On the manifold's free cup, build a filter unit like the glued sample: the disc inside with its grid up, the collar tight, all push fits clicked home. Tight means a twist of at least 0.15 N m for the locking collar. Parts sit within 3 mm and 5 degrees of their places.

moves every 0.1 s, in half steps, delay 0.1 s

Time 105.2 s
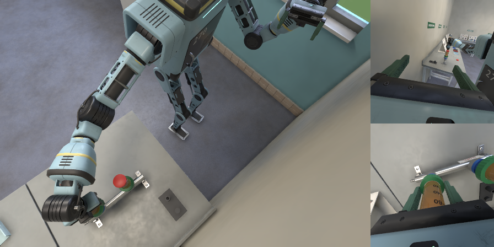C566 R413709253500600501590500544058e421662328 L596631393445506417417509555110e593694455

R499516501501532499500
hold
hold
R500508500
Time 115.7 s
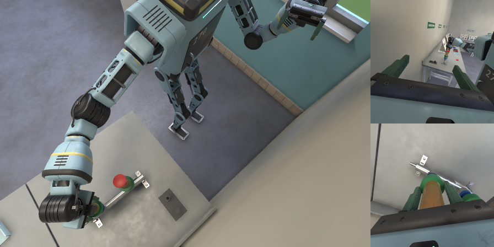C566 R413707253500600501515499599058e418657329 L596631393445507417417509555110e592694455

R500508500
R500506500
R500504500
R500502500
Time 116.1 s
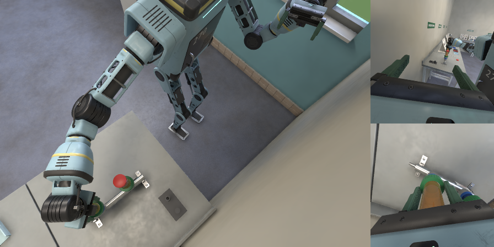C566 R413709253500600501515499599058e418657329 L596631393445507417417509555110e592694455

hold
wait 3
R500506500500500500490
R500512500
R500518500
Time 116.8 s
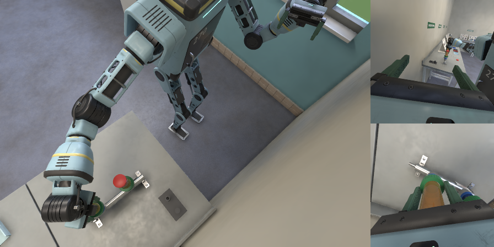C566 R413709253500600501515499599057e418657329 L596631393445506417417509555110e592694455

R500526500
R499532501500500500500
R499536501
R499538501
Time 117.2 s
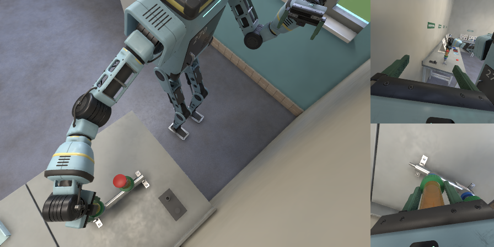C566 R413709253499600500515500599057e418657328 L596631394445506417417509555110e592694455

hold
R497538500
hold
R497532500
R499526501
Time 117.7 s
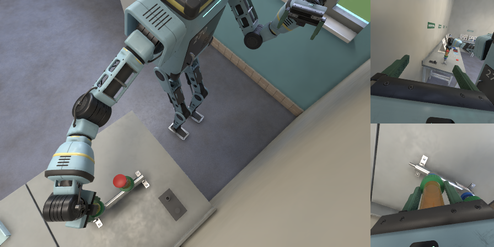C566 R413709253499600501515500599057e418657328 L596631394445506417417509555110e592694455

R499520501
R499514501
R500510500
R500506500
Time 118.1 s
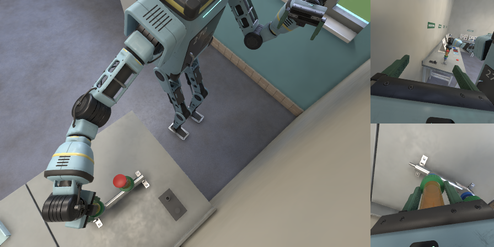C566 R413709253500600501515499599057e418657329 L596631393445506417417509555110e592694455

R500504500
hold
R500504500
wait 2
R500502500500524500500
R500502500500548500500
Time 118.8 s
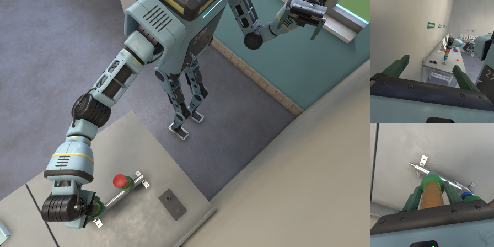C566 R413709253500600501521499598057e418657329 L596630393445506417417509555110e592694455

R500502500500558500500
R500502500500554500500
R500502500500534500500
hold
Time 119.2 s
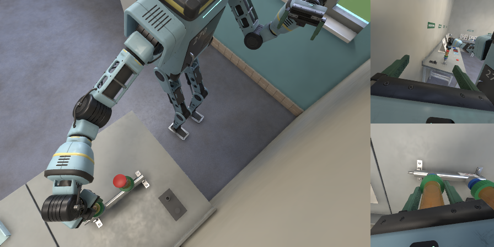C566 R413709253500600501554499584057e418659329 L596631393445507417417509555110e592694455

R500502500500502500500
hold
hold
R500500500
R500498500
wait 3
R500502500
R500508500
R500516500
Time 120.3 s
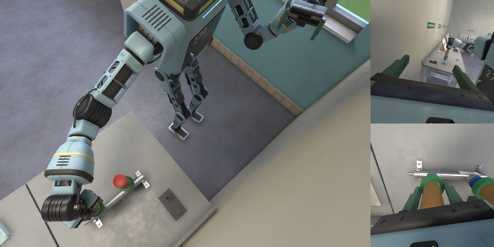C566 R413709253500600500555500584057e418659329 L596630393445506417417509555110e592694455

R500522500e507514499
R499528501
R499534501
R499538501
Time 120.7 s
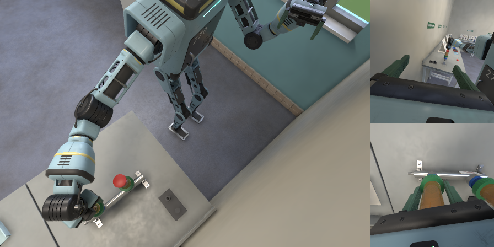C566 R413709253500600500555500584057e419659329 L596631394445506417417509555110e592694455

R499542501
R499546501
R499550501
R501550501
